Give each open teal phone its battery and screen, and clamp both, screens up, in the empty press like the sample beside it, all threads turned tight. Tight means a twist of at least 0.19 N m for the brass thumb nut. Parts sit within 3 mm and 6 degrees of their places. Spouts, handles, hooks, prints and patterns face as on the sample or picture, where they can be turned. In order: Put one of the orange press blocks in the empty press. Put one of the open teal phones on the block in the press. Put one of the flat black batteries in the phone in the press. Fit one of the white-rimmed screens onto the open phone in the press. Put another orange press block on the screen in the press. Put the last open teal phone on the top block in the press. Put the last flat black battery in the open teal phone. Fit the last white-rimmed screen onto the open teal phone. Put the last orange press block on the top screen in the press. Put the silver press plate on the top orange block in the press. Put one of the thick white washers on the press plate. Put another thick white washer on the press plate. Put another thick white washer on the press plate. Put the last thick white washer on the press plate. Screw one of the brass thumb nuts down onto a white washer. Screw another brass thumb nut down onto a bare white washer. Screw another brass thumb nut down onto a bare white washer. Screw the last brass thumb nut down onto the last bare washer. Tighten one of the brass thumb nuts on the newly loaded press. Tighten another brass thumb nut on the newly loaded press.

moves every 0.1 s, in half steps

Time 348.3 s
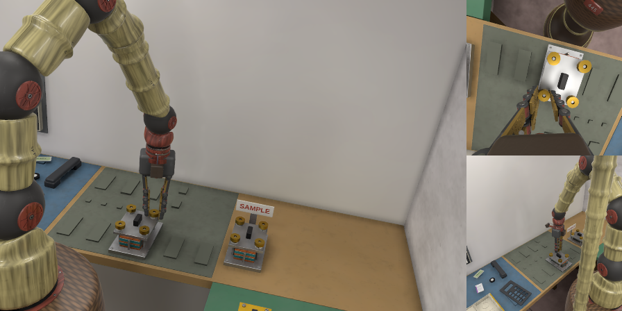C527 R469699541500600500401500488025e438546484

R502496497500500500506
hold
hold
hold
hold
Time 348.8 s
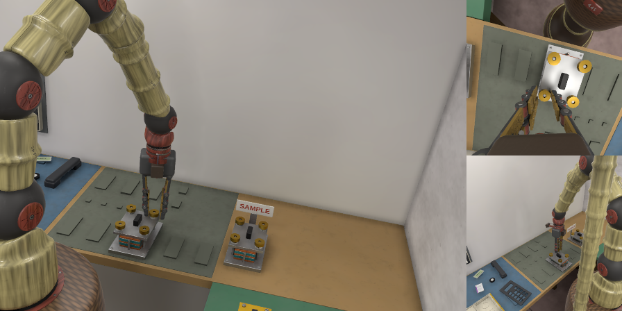C527 R469698540500600500401500489032e438546484

R499498497501498498500
R499498497501484498500
R499498497500468500500
R499498497500448500500
R501498498500434500486
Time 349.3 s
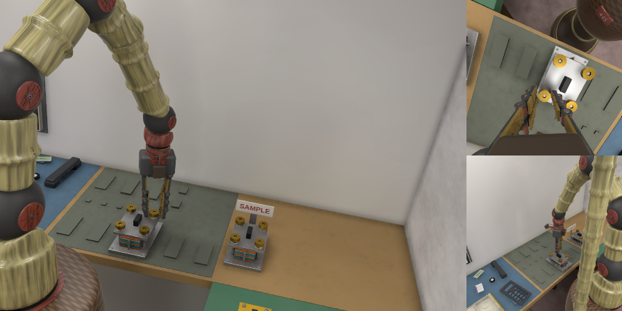C527 R469699540501600500406501467032e438546484

R501496498500440500500
R501496498500456500500
R499496497500476500500
hold
hold
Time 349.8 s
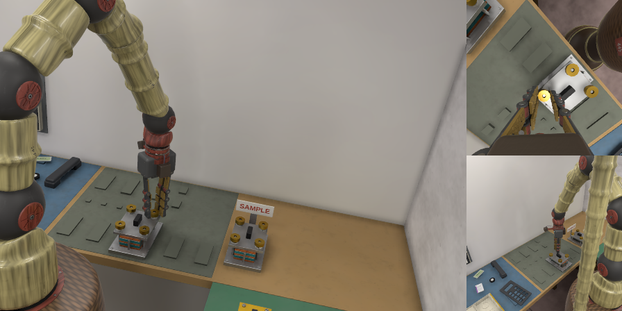C527 R469699540501600500422500437026e438546484

R502496497500518500500
R502496497500536500500
R501496498500546500500
R501496498500546500500
R501498498500546500500
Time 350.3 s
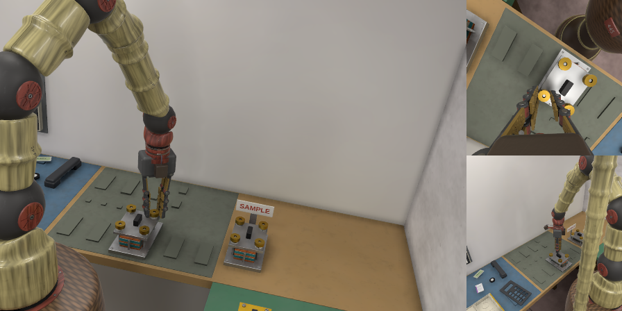C527 R469698540500600499408500462026e438546485

R501498498501544498500
R502498497501528498500
hold
hold
R502496497500502500510
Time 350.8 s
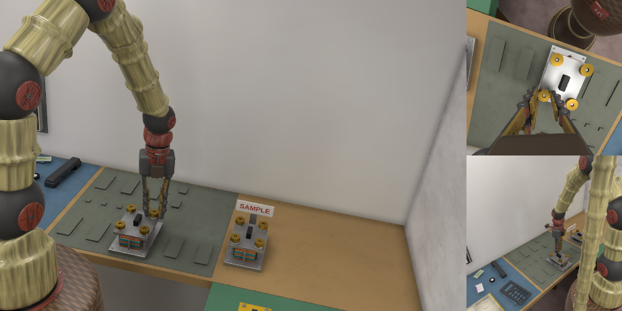C527 R469699540501600500402501481025e438546484

R502496497500502500506
hold
hold
hold
R499494497
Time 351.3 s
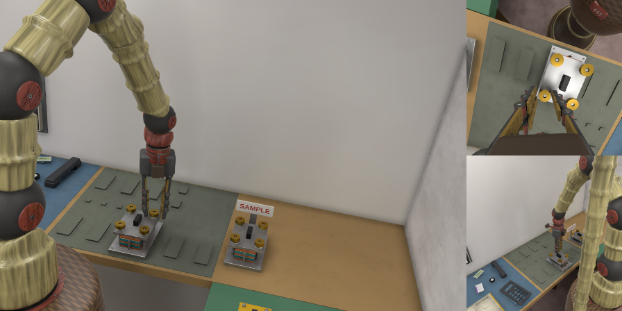C527 R469698540501600500402501481032e438546484

R499490497
R499484497500498500503
R498478496500496500500
R495476492502486501500
R492480490502474501500
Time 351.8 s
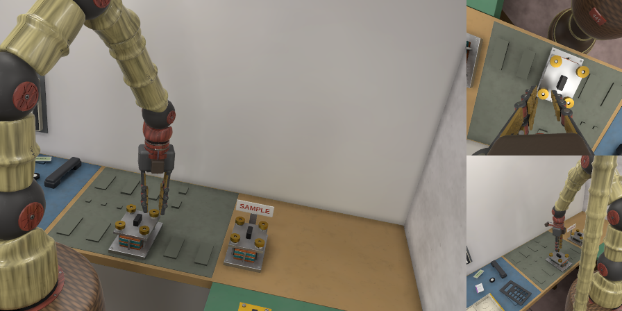C527 R468694540500600500403501474032e436544482

R486486484500458500500
R479492480500444500500
R473496474499428502500
R470496472499416502500
R466498467500408500500
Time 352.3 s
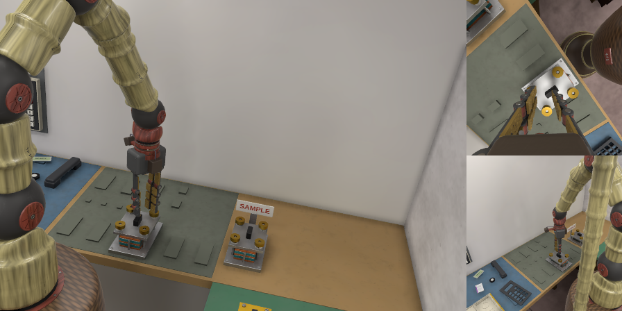C527 R462693534501600500436500423035e432542477

R466498467500404500500
R465498465499402502500
R466496467499404502500
R469498470499410502500
R472498473499420502500
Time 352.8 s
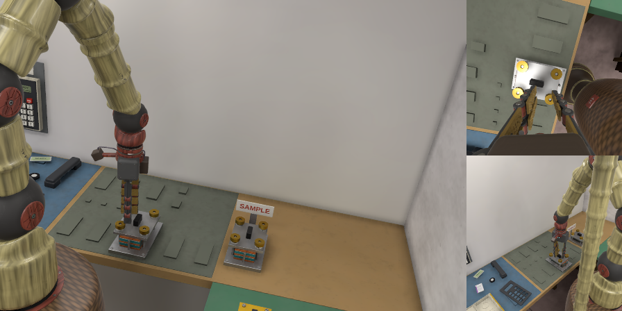C527 R452693526501600500516500401035e427539471

R477498476501434503500
R483496482502448501500
R489496487500464500500
R494496491500480500500
R497498493499490502500
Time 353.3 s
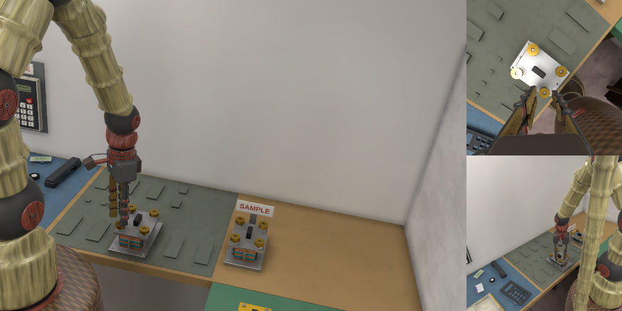C527 R449693523501600500550500413035e425538468

hold
hold
hold
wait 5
R499500497501502498500
R499502497
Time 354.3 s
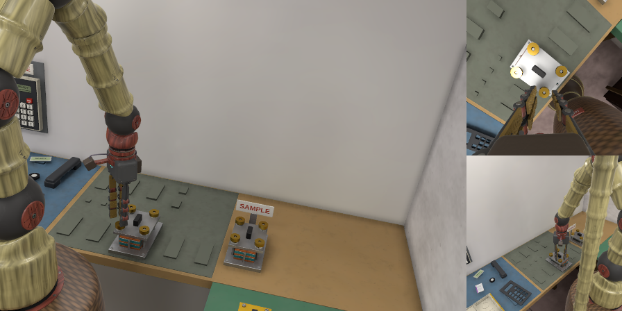C527 R449693523500600500550500414035e425538468

R499508497
R501514498
R501516498
R501514498
R499510497
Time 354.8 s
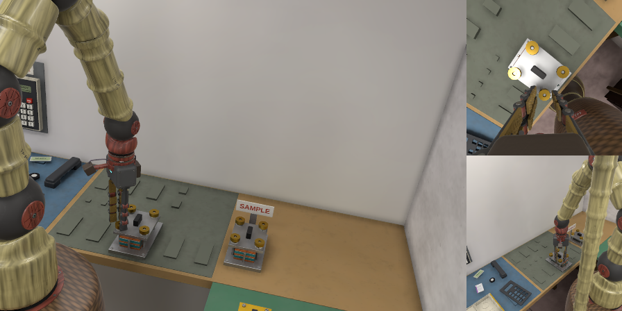C527 R449697523501600500550500413035e426540471

R499506497
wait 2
R502496497500500500483
hold
R501498498
hold
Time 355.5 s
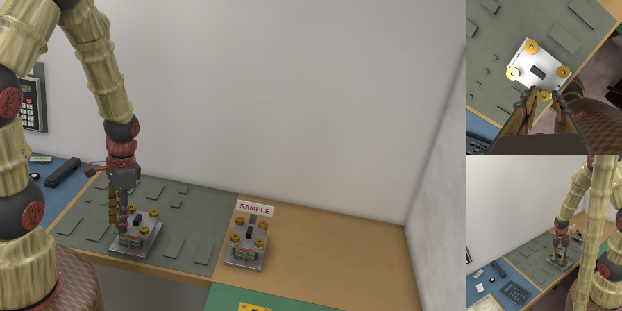C527 R449699523501600500550500413034e427540472

hold
hold
hold
hold
hold
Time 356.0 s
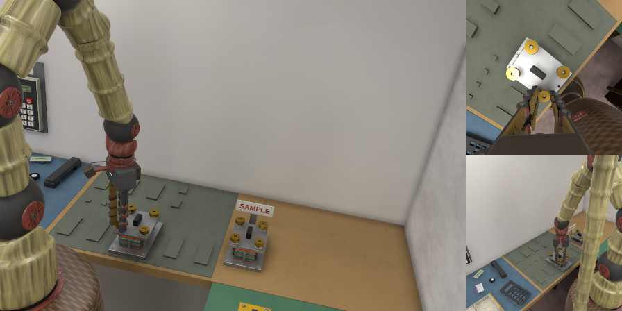C527 R449699523501600500550499413026e427541473

hold
R501496498502500501490
hold
hold
hold
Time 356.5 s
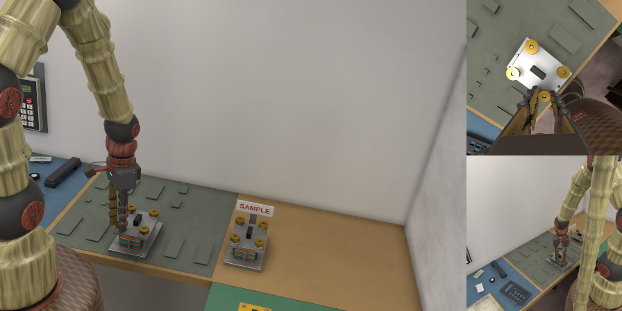C527 R449699523501600500550500414025e427541472

hold
hold
R501496498500518500500
R501496498500534500500
R501496498500540500500
R501496498500540500500
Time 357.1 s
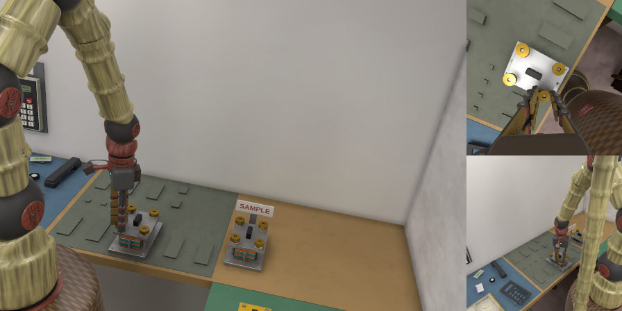C527 R449699523500600500531500405025e427541473

R501496498501540498500
R501496498501538498500
R501496498502526501500
hold
hold
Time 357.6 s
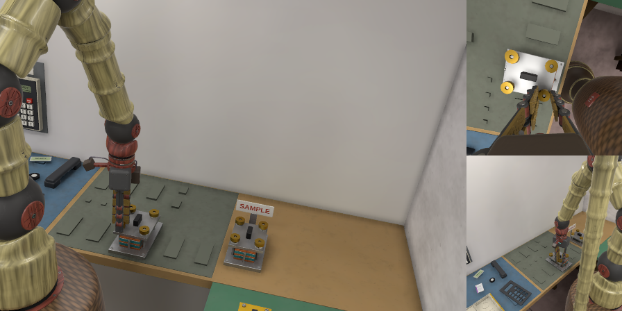C527 R449699523500600500510500401025e427541472

R501496498501502498510
R501496498501502498506
hold
hold
hold
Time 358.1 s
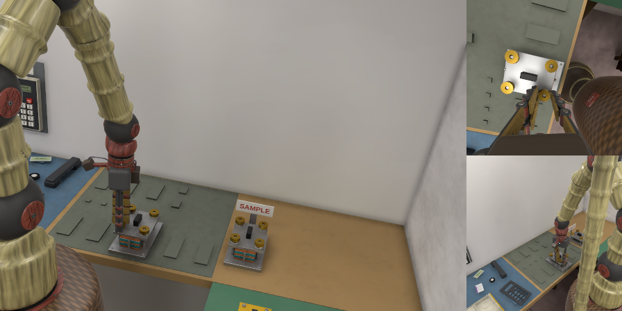C527 R449698523500600500510500400031e427540472

hold
hold
R499490497
R499480497500500500540
R499462497500500500540
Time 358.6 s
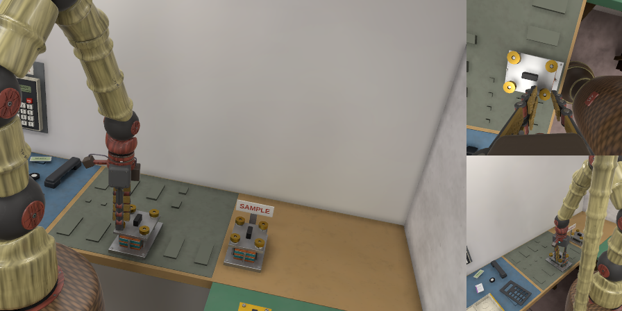C527 R449696523501600500509500400031e426540471

R500446496500500500540
R502428497500500500540
R501418498500500500540
R501420498499500502540
R499430497499500502540
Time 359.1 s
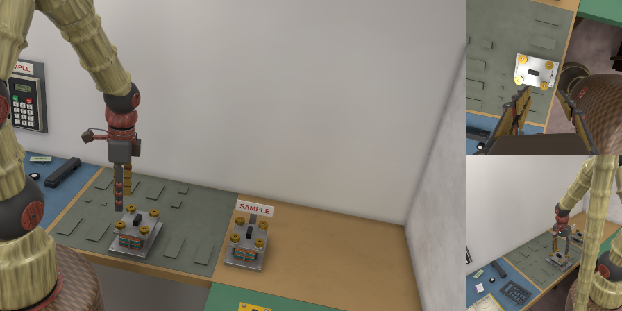C527 R449677523501600501509501400066e420533457

R501448498499500502539
R501464498
R501480498
hold
hold
